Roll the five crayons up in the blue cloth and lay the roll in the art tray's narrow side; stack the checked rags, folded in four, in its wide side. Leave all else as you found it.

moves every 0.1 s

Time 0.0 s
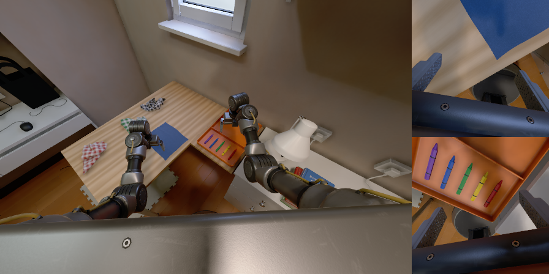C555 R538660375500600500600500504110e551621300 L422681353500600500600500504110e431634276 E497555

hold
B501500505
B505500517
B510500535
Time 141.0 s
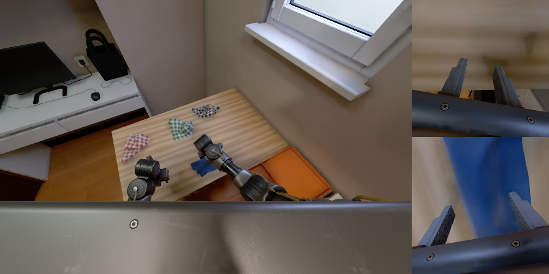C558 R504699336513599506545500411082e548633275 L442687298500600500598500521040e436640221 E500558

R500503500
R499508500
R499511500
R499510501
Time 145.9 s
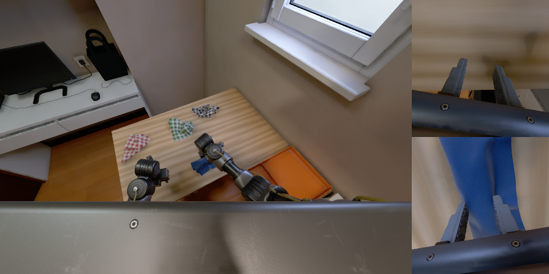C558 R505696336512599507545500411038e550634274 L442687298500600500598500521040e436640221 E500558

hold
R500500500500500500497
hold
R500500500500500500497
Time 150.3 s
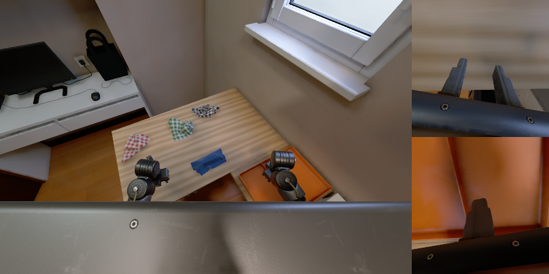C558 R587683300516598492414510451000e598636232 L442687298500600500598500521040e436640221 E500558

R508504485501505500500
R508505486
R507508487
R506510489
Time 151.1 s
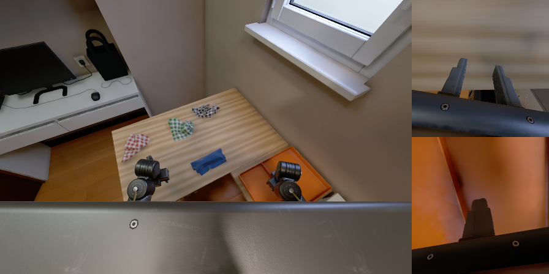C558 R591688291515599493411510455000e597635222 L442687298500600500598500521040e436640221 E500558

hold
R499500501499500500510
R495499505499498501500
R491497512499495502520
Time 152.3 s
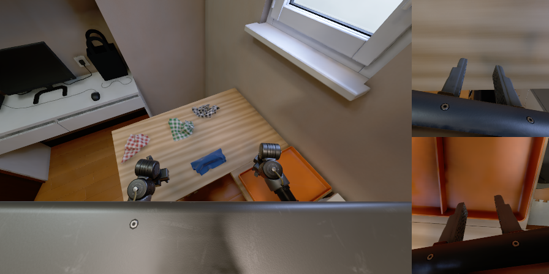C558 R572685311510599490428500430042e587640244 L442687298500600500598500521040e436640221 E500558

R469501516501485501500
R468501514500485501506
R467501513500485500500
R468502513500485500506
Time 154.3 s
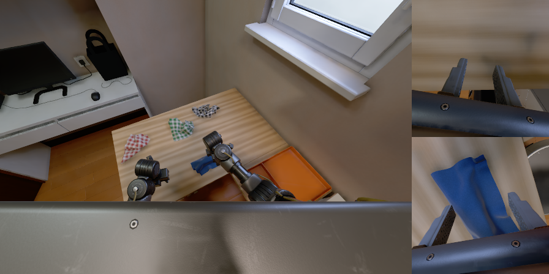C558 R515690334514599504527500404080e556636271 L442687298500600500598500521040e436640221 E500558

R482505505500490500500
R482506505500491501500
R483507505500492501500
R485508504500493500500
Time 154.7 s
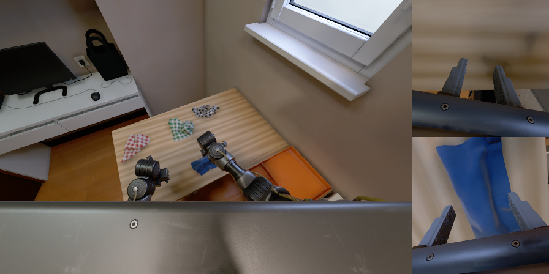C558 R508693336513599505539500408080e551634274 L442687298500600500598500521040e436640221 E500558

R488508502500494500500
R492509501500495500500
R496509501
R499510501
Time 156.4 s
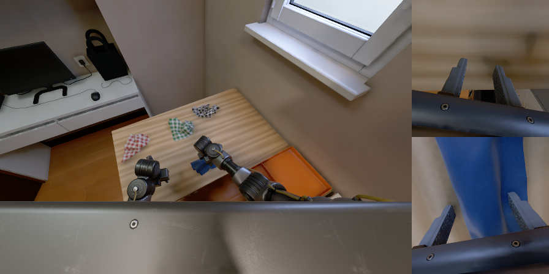C558 R504704337513599506545500411076e548632277 L442687298500600500598500521040e436640221 E500558

hold
R500499500500500500494
hold
R500500500500500500494
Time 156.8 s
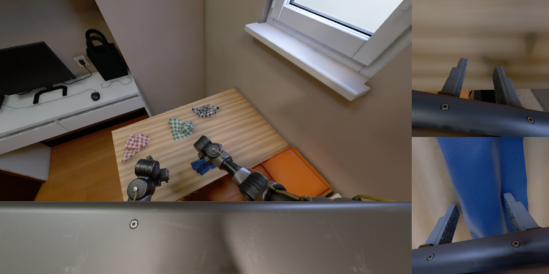C558 R504703337513599506545500411068e548632277 L442687298500600500598500521040e436640221 E500558

hold
R500500500501500500494
hold
R500500500500500500494
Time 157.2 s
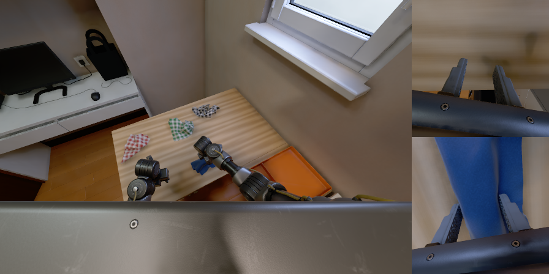C558 R504704337513599507545500411056e548632277 L442687298500600500598500521040e436640221 E500558

R500500500
R500500500500500500494
hold
R500500500500500500494
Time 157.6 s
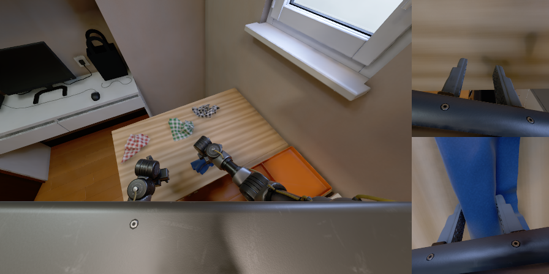C558 R504704337513599506545500411040e548632277 L442687298500600500598500521040e436640221 E500558

hold
R500500500500500500494
hold
R500500500500500500494
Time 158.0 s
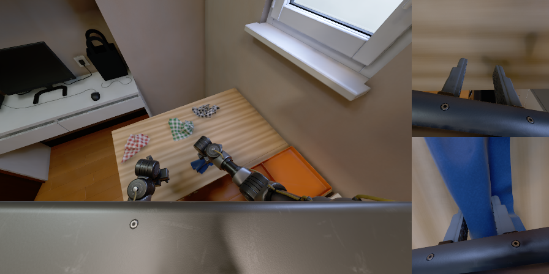C558 R504704337513599507545500411030e548632277 L442687298500600500598500521040e436640221 E500558

hold
R500500500500500500494
hold
hold
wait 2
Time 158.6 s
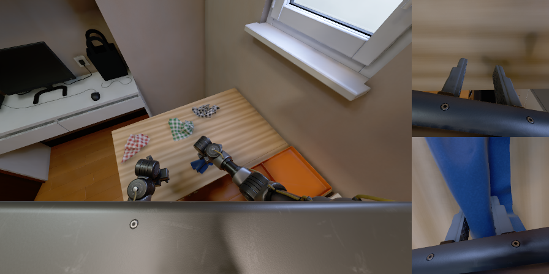C558 R504704337513599507545500411030e548632277 L442687298500600500598500521040e436640221 E500558

hold
hold
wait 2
R500499500
R500497500
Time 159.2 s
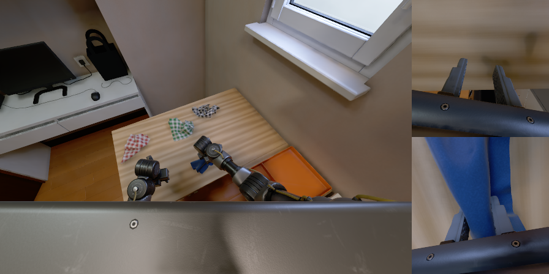C558 R504703337513599506545500411030e548632277 L442687298500600500598500521040e436640221 E500558

R501494499
R501491499
R501490499
R501489500
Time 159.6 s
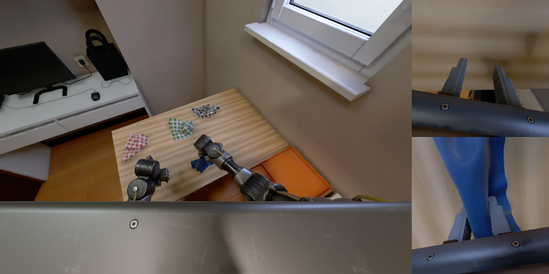C558 R504700337513599507545500411024e549633276 L442687298500600500598500521040e436640221 E500558

R501489499500500500494
R501488499
R501489499
R501491500500500500494
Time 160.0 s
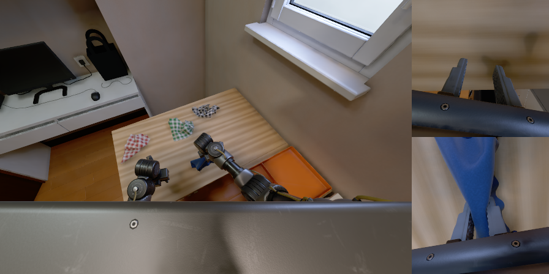C558 R505696337512599507545500411019e549634275 L442687298500600500598500521040e436640221 E500558

R501493500
R500495500
R500497500
R500499500500500500494
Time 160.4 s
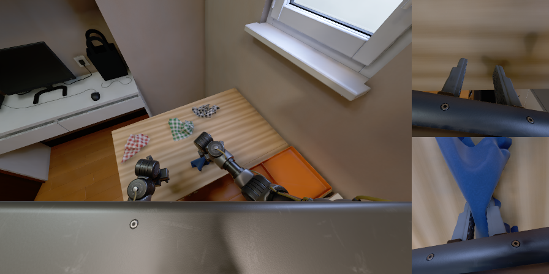C558 R505694337512599507545500411017e550634275 L442687298500600500598500521040e436640221 E500558

hold
hold
hold
L501500501502503500505
L501501501503506500510
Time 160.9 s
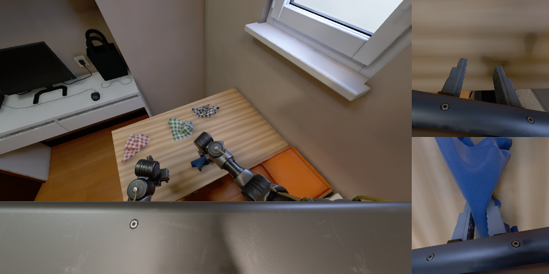C558 R505694337512599507545500411017e550634275 L443687298500600501598499519045e436640220 E500558

L502502502505508499500
L503502503506510499505
L505502504506511499500
L505503504506511499505
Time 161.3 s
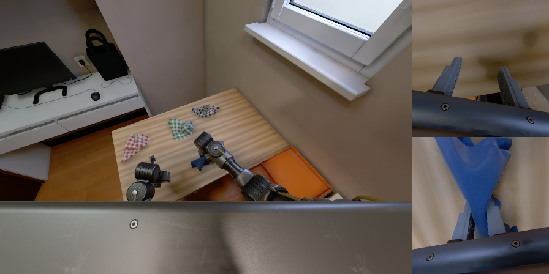C558 R505694337512599507545500411017e550634275 L444688299502600509600497505060e437640218 E500558

L506504505507512499500
L506504505508513499505
L507505505508514499500
L508505505508514499505
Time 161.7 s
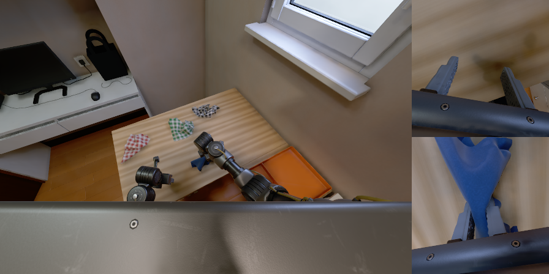C558 R505694337512599507545500411017e550634275 L446689301506598517599496488065e440639214 E500558

L508505506508514499500
L508504506507513499500
L505503504505508499500
Le500500500
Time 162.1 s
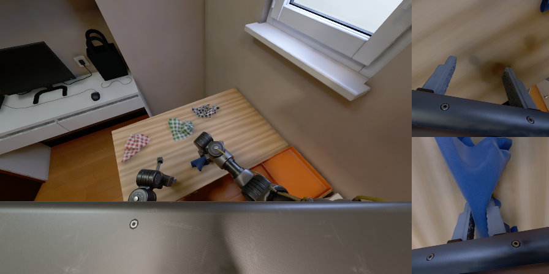C558 R505694337512599507545500411017e550634275 L449691303511596526596497471070e449637212 E500558

L500500500e489502502
L499500500500500500505e485503504
L501501501502504500500
L506503504505509499510
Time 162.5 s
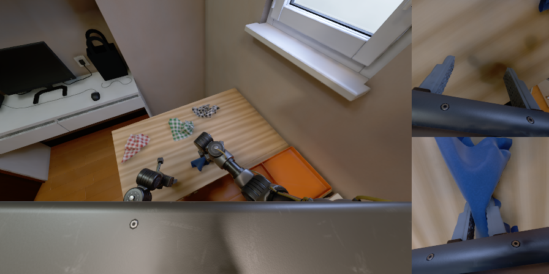C558 R505694337513599507545500411017e550634275 L450692304512595527594497467080e445638213 E500558

L509504505507512499500e497501500
L509504505507513499504e493501500
L507504505507513498500e498501503
L508505506507512495504
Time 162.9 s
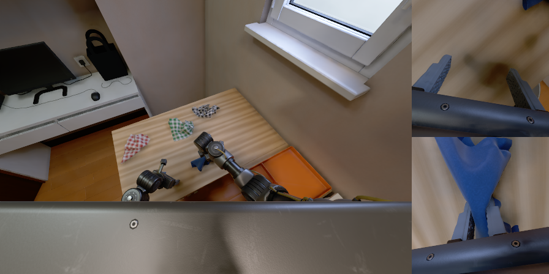C558 R505694337512599507545500411017e550634275 L453693306520592534587499451088e443638213 E500558

L509505507506511494500
L510505507506511493504
L511505508506512493500
L510505508507513493503
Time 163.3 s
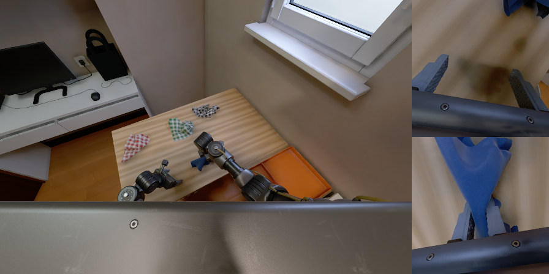C558 R505694337512599507545500411017e549634275 L457695309534586537578497437095e442639218 E500558

L510505508507513493500
L510505508507512493504
L510504508506512493500
L510504507506512494504
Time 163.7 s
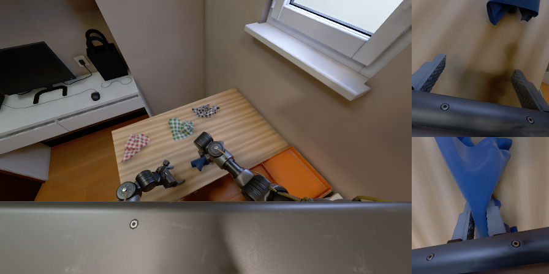C558 R505694337512599507545500411017e550634275 L461697312549579538565496424103e436641223 E500558

L508504507506511494500
L508504507506510494504
L507503506505510494500
L506502504505509495503
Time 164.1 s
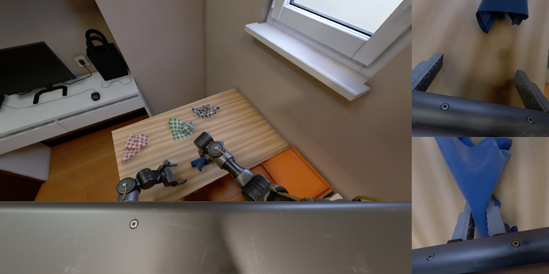C558 R505694337512599507545500411017e550634275 L464699315559572536555497416107e431642229 E500558

L504501503505508496500
L504501502504507496500
L502500501502505497500
hold
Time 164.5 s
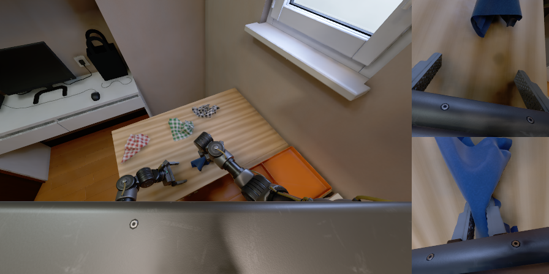C558 R505694337512599507545500411017e550634275 L465699316566567534546499411110e427642233 E500558

hold
hold
R500498500
R501496500
R501494500
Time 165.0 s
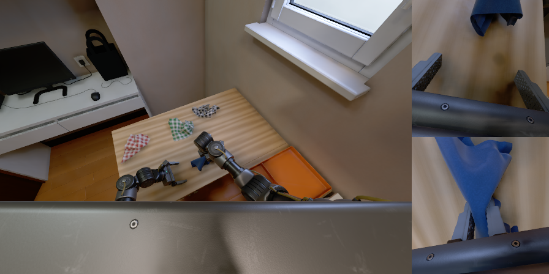C558 R505693337512599507545500411017e550634275 L465699316566567533546499411110e427642233 E500558

R502493499
R502491499
R502490499
R502490499
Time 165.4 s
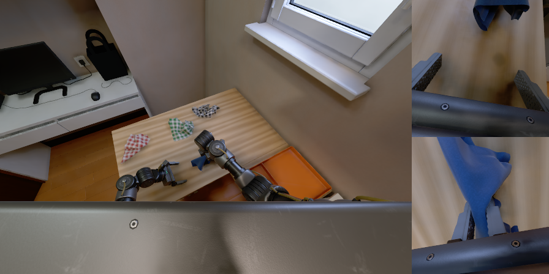C558 R506689336512599507545501411017e550634274 L465699316566567533546499411110e427642233 E500558

R502491499
R501493499
R501496500
R500498500
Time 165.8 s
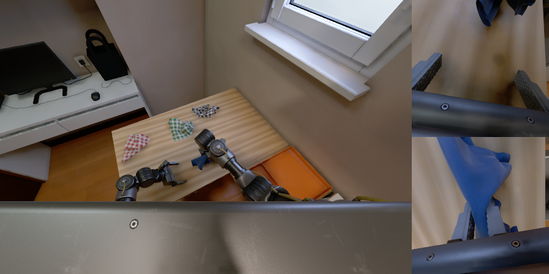C558 R506687336512599507545500411017e551634274 L465699316566567533546499411110e427642233 E500558

hold
hold
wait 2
R502499500500504500500 L499499499499498502496e507500497
R505498500500508500500 L498499499498496504492
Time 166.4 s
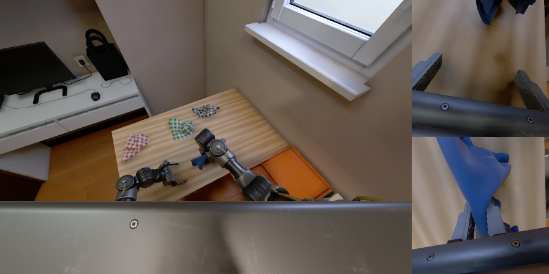C558 R507687336513599506542500409017e551634274 L465699315565568534547499412109e428642233 E500558

R510497500500511500500 L498497498497495505500
R513496499500513500500 L496495498496494506495
R516496499500515500500 L496494497496492506500
R518495500500516500500 L495494496495492507496
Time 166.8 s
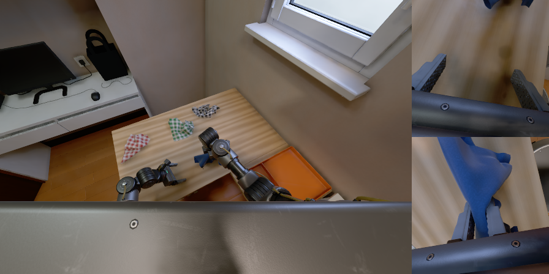C558 R512686336513599504524500403017e553635273 L464697314556575536555499417094e432642229 E500558

R520495500500517500500 L494493495495492508500
R522495500500517500500 L493492496495492508496
R521495500500517500504 L494493495495492507500
R521496500500516500500 L493494496495491507496
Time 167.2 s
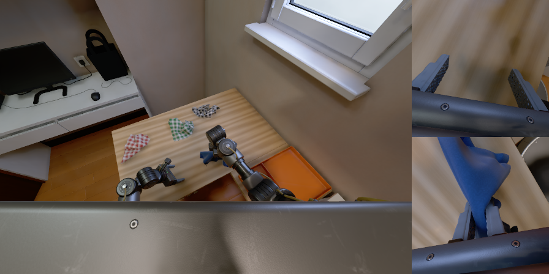C558 R519684336513599501504500400016e556636272 L461695313545582536563499423090e435641225 E500558

R522496501500515500500 L493495497494489506500
R523497501501514500500 L493496497492487504495
R524497502501514501500 L493496497491486503500
R526497503501515501500 L492495497491485503496
